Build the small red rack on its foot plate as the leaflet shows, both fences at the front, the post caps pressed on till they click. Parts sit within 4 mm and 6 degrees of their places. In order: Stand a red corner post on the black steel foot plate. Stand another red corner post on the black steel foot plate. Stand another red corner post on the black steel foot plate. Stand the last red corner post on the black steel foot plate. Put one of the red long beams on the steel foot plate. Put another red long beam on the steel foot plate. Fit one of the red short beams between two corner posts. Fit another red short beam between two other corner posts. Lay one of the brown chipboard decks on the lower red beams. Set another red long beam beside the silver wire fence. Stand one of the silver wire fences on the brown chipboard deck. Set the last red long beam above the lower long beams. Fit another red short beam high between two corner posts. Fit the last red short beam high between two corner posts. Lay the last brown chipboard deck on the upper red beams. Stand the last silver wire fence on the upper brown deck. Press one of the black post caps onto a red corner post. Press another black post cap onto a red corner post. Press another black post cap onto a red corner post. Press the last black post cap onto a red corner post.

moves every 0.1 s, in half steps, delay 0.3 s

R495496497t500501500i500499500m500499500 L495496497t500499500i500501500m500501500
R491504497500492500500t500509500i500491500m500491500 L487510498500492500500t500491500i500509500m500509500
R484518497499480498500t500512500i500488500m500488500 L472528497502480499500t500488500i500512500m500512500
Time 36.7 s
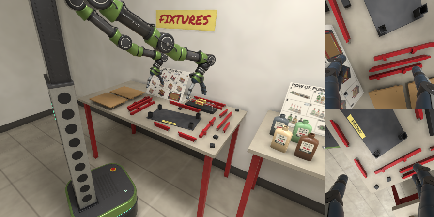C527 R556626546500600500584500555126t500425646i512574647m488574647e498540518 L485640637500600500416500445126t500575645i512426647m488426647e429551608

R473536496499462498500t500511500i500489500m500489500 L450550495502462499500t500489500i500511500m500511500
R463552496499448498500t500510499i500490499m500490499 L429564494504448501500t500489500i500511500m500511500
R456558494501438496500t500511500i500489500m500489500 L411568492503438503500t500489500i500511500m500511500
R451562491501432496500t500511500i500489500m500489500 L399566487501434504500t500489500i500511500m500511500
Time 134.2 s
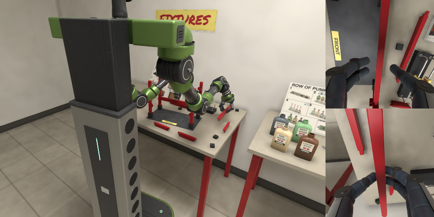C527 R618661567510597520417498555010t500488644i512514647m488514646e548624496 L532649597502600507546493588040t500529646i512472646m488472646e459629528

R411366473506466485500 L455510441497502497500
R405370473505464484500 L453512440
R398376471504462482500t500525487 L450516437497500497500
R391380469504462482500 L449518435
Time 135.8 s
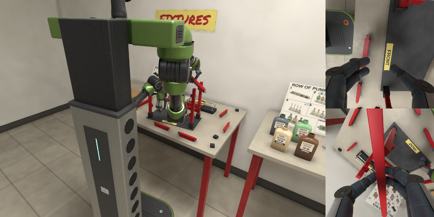C527 R545602550514591538411528465010t500488644i512514647m488514646e516637489 L498660554509600500548495587040t500529646i512472646m488472646e420649496

R406626497473444513500 L436522420493502498500
R413634506472448516500 L439520425492502496500
R421638516472452518500 L443516430493504498500
R428640526475456519500 L449512435493504498500
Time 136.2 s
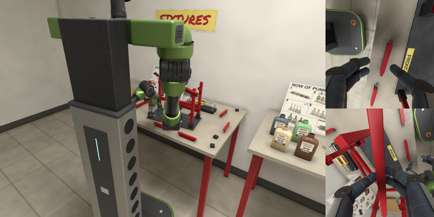C527 R526617547500596529428520434010t500488644i512514647m488514646e512643476 L487664539511599498549497587040t500529646i512472646m488472646e404649487

R448638540480464517500 L459508446
R469628552486474515500 L469504458495502497500
R490602552490486509500t500524488i500476488m500477489 L480502473
R504574543
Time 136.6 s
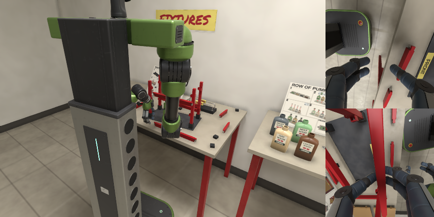C527 R513639550486598512447503415010t500488644i512514647m488514646e511646467 L478667528512599494550499586040t500529646i512472646m488472646e391646481

R507542527499498503500
R506520513
hold
hold
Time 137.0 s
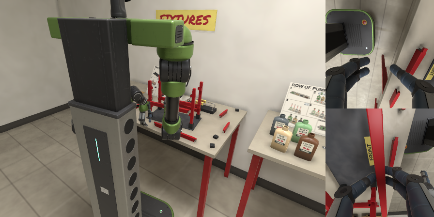C527 R511655557481598505454495411010t500487644i512514647m488514646e512646467 L475667524513599492551500586040t500529646i512472646m488472646e387645479

hold
hold
hold
R501500497 L501500497
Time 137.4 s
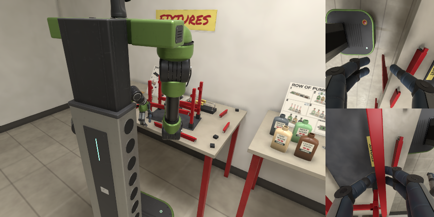C527 R512657558480598505454495411010t500487644i512514647m488514646e512646467 L475667524513599492551500586040t500529646i512472646m488472646e387645479

L503502497
R501500497
hold
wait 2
R504498501499500503500
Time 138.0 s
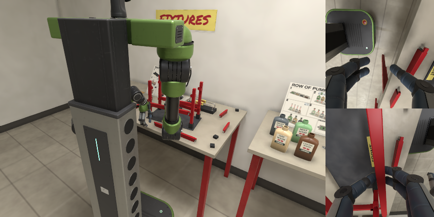C527 R512657558480598505454495411010t500487644i512514647m488514646e512646466 L476668524513599492551500586040t500529646i512472646m488472646e387645480

R511498501496502506500
R513498502494504506500
R513498506495506504500
R509498510498508501500
R506498511500508500500
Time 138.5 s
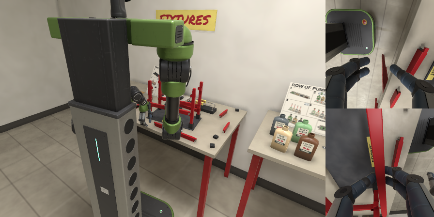C527 R513657559478598503454493412010t500487644i512514647m488514646e513646468 L476668524513599492551500586040t500529646i512472646m488472646e387645480

R501498510500508500500
R497498509500506500500
R495498510
R496498508500500500500
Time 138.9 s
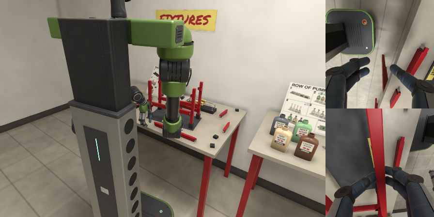C527 R514657561478597503450491414010t500487644i512514647m488514646e513645470 L476668524513599492551500586040t500529646i512472646m488472646e387645480

R501496508500496500500
R503498508500494500500
R506498511500492500500
R506500511500490500500
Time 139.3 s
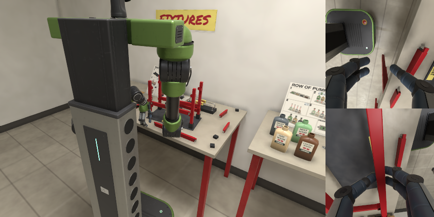C527 R514657562478597503449491414010t500487644i512514647m488514646e513645471 L476668524513599492551500586040t500529646i512472646m488472646e387645480

R506502511499490498500
R504504505499494496500
R503508501498496494500
R503512497
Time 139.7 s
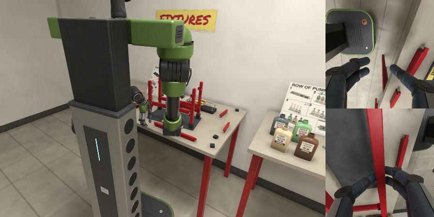C527 R514657564478597502454491412010t500487644i512514646m488514646e513644473 L476668524513599492551500586040t500529646i512472646m488472646e387645480

R503512497499500498500
R505512496
R503512497501500502500
R503514497503500503500
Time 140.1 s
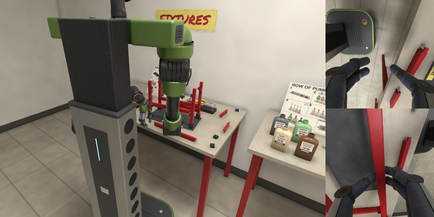C527 R515659564480598500455491411010t500487644i512514646m488514646e513644473 L476668524513599492551500586040t500529646i512472646m488472646e387645480

R501514497
R501514497t500524489
R501514497501500504500
R501510497
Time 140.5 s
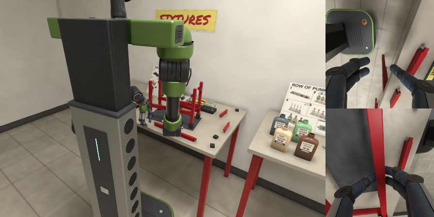C527 R515662565479598501455492411010t500487644i512514646m488514646e513645471 L476668524513599492551500586040t500529646i512472646m488472646e387645480

hold
hold
hold
R500498500500500500500
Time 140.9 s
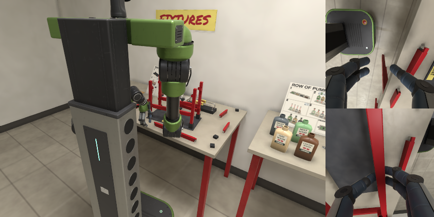C527 R515663565477597502455492411010t500487645i512514646m488514646e514645471 L476668524513599492551500586040t500529646i512472646m488472646e387645480

hold
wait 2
R499498498 L499498498
hold
hold
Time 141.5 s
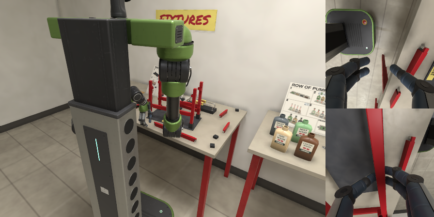C527 R515663565477597502455492411010t500487645i512514646m488514646e514645471 L476668524513599492551500586040t500529646i512472646m488472646e387645480

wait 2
R501504497t500514494i500486494m500487494
R501506496t500501500i500499500m500499500
Rt500499500i500501500m500501500
R501506496t500497500i500502500m500502500
Rt500497500i500503500m500503500
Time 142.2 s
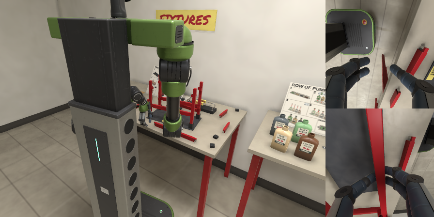C527 R515663565477597503455492411011t500487645i512515647m488515646e514645471 L476668524513599492551500586040t500529646i512472646m488472646e387645480

R501498497t500492500i500507500m500507500
R499482498t500487500i500512500m500512500
R499462498i500510500m500509500
R499434498m500506500
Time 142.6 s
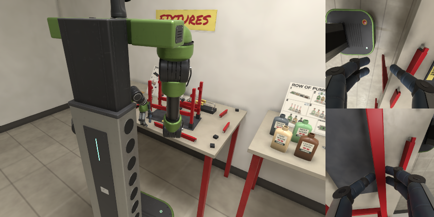C527 R515664564477597502455491411019t500482645i512518647m488518647e514645470 L476668524513599492551500586040t500529646i512472646m488472646e387645480

R504408499499502498500 L502498499
R524386503501516496500 L509492503502502499500
R548370505501532491500 L517486507501502497500
R576370506501548489500 L525482511501504497500
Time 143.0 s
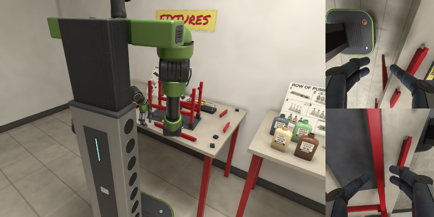C527 R515655564477597502455492411039t500471645i512528647m488528647e514644474 L476668524513599492551500586040t500529646i512472646m488472646e387645480

R595376507502558487500 L530482513501504497500
R613392503503566489500 L532486515502504499500
R628406500504570488500 L535490516502504499500
R639426494505572490500 L537492515
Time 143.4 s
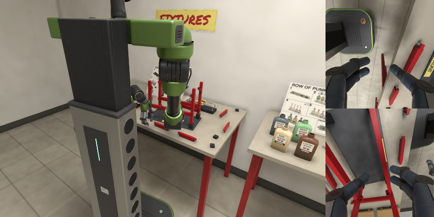C527 R526635566484598508436495423040t500471645i512528647m488528647e516638486 L479665526514599492553499585040t500529646i512472646m488472646e391646481

R648442489506572492500 L539494517502504499500
R652466483503570495500 L540496518
R654488476501568496500 L540498518501504502500
R653516472499566498500 L540498518
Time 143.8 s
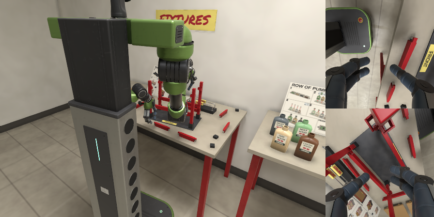C527 R547622566493599515412501453040t500471645i512528647m488528647e523632495 L485664529514599493554498584040t500529646i512472646m488472646e398648485

R650538469499562498500 L542498518501504502500
R645558467498560501500 L540500518
R638572465498556501500 L540500518501504502500
R630586465498554501500 L538500519
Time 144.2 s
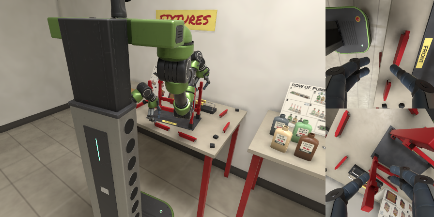C527 R572623562500599516401501489040t500471645i512528647m488528647e533630496 L492664532513599493556499583040t500529646i512472646m488472646e405649488

R625594465498552501500 L537500517501504502500
R620602467498550501500 L535502518
R613606467498550501500 L535502516
R608614469498548501500 L533506517500502500500
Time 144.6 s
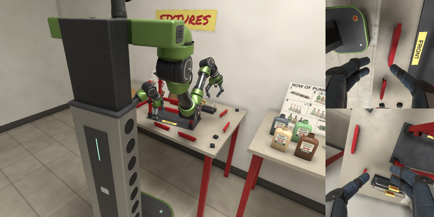C527 R594636557503599515402500520040t500471645i512528647m488528647e540630492 L498664535512599493558499582040t500529646i512472646m488472646e413649491

R597618470498544501500 L532508515500504500500
R580626474500536500500 L525526513
R558628479500528500500 L520540508501502502500
R534610487 L510552505
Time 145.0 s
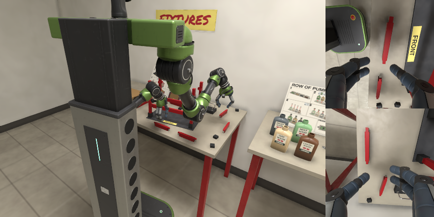C527 R613654552505599512411499545040t500471645i512528647m488528647e546629489 L504665538511599492559500581040t500529646i512472646m488472646e418649494

R515584493 L504552501500500500500
R503548497 L500540500
R497524499 L497522499
hold
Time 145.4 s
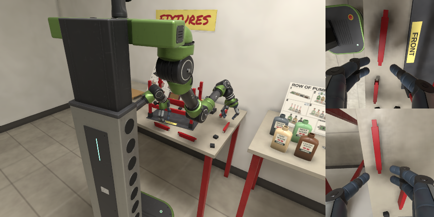C527 R621672550506599511417499555040t500471645i512528647m488528647e548629487 L507672539510599492560500580040t500529646i512472646m488472646e418649494

hold
hold
hold
hold
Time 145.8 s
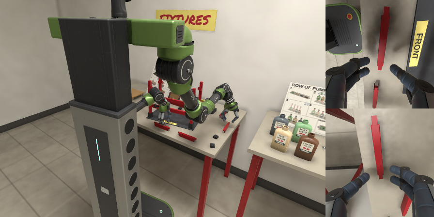C527 R621676550507599511417499556040t500471645i512528647m488528647e548630487 L507675539510599492559500580040t500529646i512472646m488472646e417649494

L497498499
R497496499
L496498499
R497496499
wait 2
R498522501499500498500t500504500i500495500m500496500 L500522500t500495500i500504500m500503500
R498544501t500505500i500494500m500495500 L503546501m500504500
R498562501t500505500m500495500 L503562501t500495500i500504500m500504500
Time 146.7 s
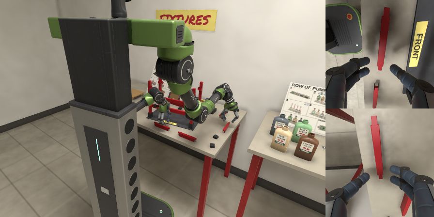C527 R620675550507599511417499556040t500471645i512528647m488528647e548630487 L506675539510599492559500580040t500529646i512472646m488472646e417649494

R498560501t500505500i500494500m500495500 L501562502t500495500i500504500m500504500
R498542501t500505500i500494500m500495500 L498544501t500495500i500504500m500504500
Rt500505500i500494500m500495500 Lt500495500i500504500m500504500
Rt500505500i500494500m500495500 Lt500495500i500504500m500504500
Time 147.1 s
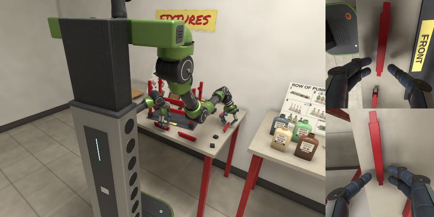C527 R621684550507599511417500556029t500476645i512522647m488523647e547630487 L507683540510599492560500580030t500523646i512477646m488476646e415649493

Rt500505500i500494500m500495500 Lt500495500i500504500m500504500
Rt500505500i500494500m500495500 Lt500495500i500504500m500504500
Rt500505500i500494500m500495500 Lt500495500i500504500m500504500
Rt500499500i500499499m500495500 Lt500495500i500504501m500504501
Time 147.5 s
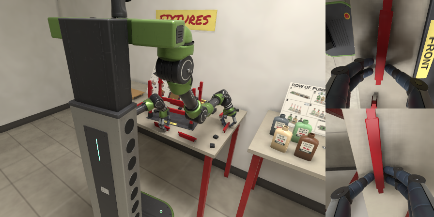C527 R620687550507599511417500556016t500483645i512515647m488517647e547630487 L507686540510599492559500580019t500517646i512481646m488481646e415649492

Rt500505498i500494498m500496499 Lt500500499i500501500m500501500
R499496498t500516493i500486494m500489495 L499496498t500490495i500507497m500507497
R499490498t500526487i500479491m500483492 L499492498t500479489i500515493m500515493
R497474499t500528485i500477489m500480490 L499474498t500472484i500521490m500521490
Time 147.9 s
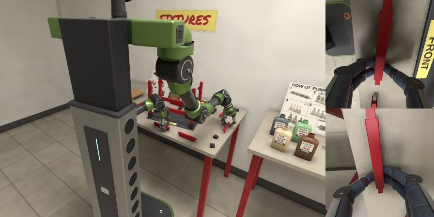C527 R620686550507599511417500556013t500483646i512513647m488513647e547630487 L507686540510599492559500580014t500514646i512484647m488483647e415649492

R497452499 L497452499t500474486m500520491
R497416499t500526486 L497418499
R496390499500502500500m500479490 L499388503499498498500t500476487
R491392499506512500500 L500366519491484492500
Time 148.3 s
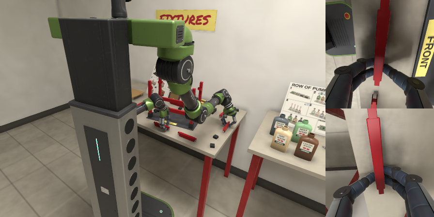C527 R620684550507599511417500556010t500486644i512513647m488513646e547630487 L507683540511599492559500580010t500511644i512485646m488485646e415649493

R483414499513522502500 L501358540482466483500
R478444497520532504500 L498364558475452477500
R474466498524536503500 L497372568472446471500
R474480498525540504500 L497382573471444470500
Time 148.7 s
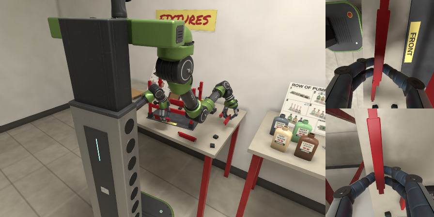C527 R620668550508599514420498560010t500486644i512513647m488513646e548630487 L507664542515598489553501585010t500511644i512485646m488485646e422649496

R472488499527540504500 L497388575468444468500
R474494498527540504500 L495396575468442468500
R474500498527540504500 L494400576468442468500
R474500498527538504500 L489404575468442468500
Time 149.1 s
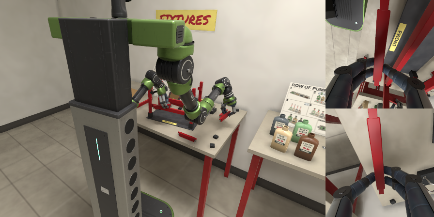C527 R616663550510596525434488574010t500486644i512513647m488513646e546632485 L508644553536591481526509596010t500511644i512485646m488485646e431647506

R474502498527538506500 L487408576470444468500
R475500500529538505500 L485414575470444468500
R477502499529538505500 L480420574468444468500
R477502499528536503500 L478430573468444466500
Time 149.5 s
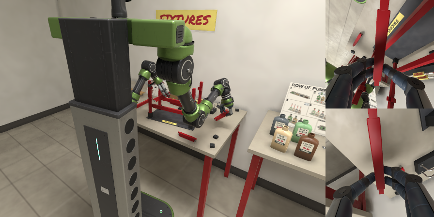C527 R612664551515592537452474584010t500486644i512513647m488513646e543635481 L508628566558579481497525597010t500511644i512485646m488485646e436643516

R476502497528536503500 L473438572468446466500
R475500500528536503500 L470448569467446465500
R475500500529536505500 L466458564467446465500
R474502498527536506500 L463466561467446465500
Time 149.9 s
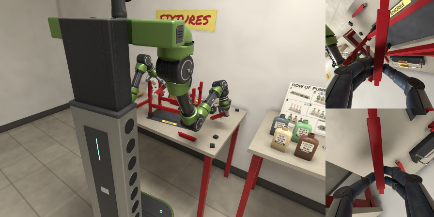C527 R609664551522585547471460587010t500486644i512513647m488513646e539638477 L505616578576564490475544586010t500511644i512485646m488485646e436640525

R473502496527536504500 L462472557467446465500
R471502495525536504500 L461478553467446465500
R469502496525538506500 L459484547465446465500t500477488i500522490m500521491
R467502496525540506500 L456488544465446465500
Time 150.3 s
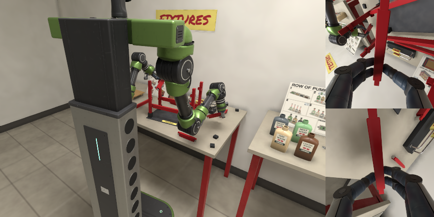C527 R605664551531578554490446583010t500486644i512513647m488513646e535641472 L500610589588547504462564567010t500511644i512485646m488485646e432640528

R467502496524540509500 L456490540463448466500
R469500496521536508500t500525487i500476488m500479489 L458492533469454470500
R473498496518530509500 L466492524473464475500
R482498496 L477494514482476485500
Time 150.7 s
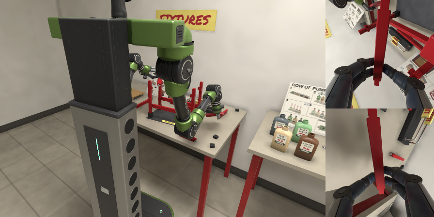C527 R600665551541571557509435575010t500486644i512513647m488513646e530644468 L494607597592532524461583540010t500512644i512485646m488485646e428641526

L487496506491488492500
R495500497503504501500
hold
hold
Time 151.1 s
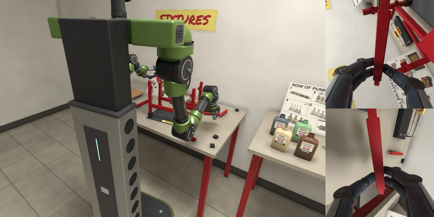C527 R597665550546569556521430568010t500486644i512512647m488513646e528645465 L489606600590526535465591524010t500512644i512485646m488485646e425642525

hold
R500494500 L499496498
R500488500e501490502 L499488498e500490500
R499476498e501478502 L499478498e500478500
R499464498e501464502 L499464498e500464500
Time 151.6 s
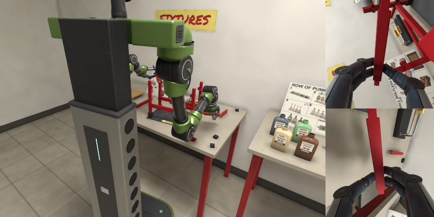C527 R597665550546568556522430568010t500486644i512512647m488513646e528645465 L489606601590526536465591523010t500512644i512485646m488485646e425642525

R499452498e501454502 L499452496e500454500
R499440498e503446503 L499440496e502446506
R499432498e504444505 L499432496e503440509
R499434498e503444503 L499434498e503442508
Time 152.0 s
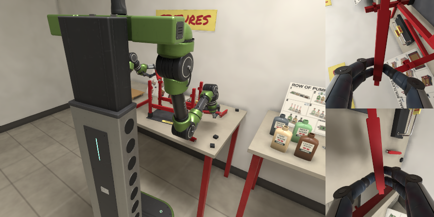C527 R597660550546568556521430568010t500486644i512512647m488513646e528640465 L489602601590526536465591523010t500512644i512485646m488485646e425638525

R499438498e501444504 L499438498e502442506
R497442499e501444502 L497442499t500478489i500522489m500521490e501444502
R497442499e501444502 L497442499e501444502
R497440499e501444502 L497440499e501444502
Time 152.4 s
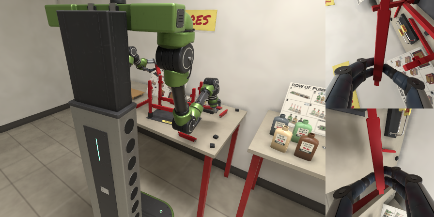C527 R597650551546568556521430568010t500486644i512512647m488513646e528631466 L489591600590526536465591523010t500512644i512485646m488485646e426628526

R499442498e501444502 L499442498e500444500
R499442498e501444502 L499442498e500444500
R499446498e500444500 L499446498e499444498
R499444498e500444500 L499444498e500444500
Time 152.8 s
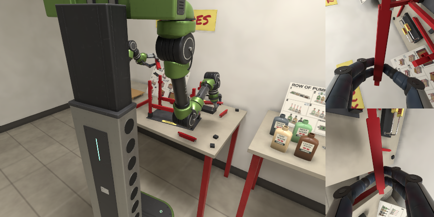C527 R597641551546568556521430568010t500486644i512512647m488513646e528622466 L489582600590526536465591523010t500512644i512485646m488485646e426619526

R499442498e501444502 L499442498e500444500
R499440498e501444502 L497440499e501444502
R499442498e501444502 L497442499e501444502
R497444499e501444502 L497444497e500444500
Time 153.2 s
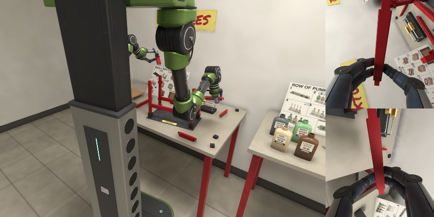C527 R597632551546568556521430568010t500486644i512512647m488513646e528613466 L489573601590526536465591523010t500512644i512485646m488485646e426610526

R497444499e501444502 L499444496e500444500
R497444497e500444500 L499444496e500444500
R499442496e501444502 L499442498e501444502
R499442498e501444502 L499444498e500444500
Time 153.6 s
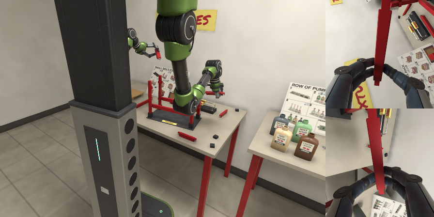C527 R597623551546568556521430568010t500486644i512512647m488513646e528604466 L489564601590526536465591523010t500512644i512485646m488485646e426601526

R499446498e500444500 L499448498e499446498
R499454498e499444498 L499456498e497448491
R499466498e497456499 L497466499e497460492
hold
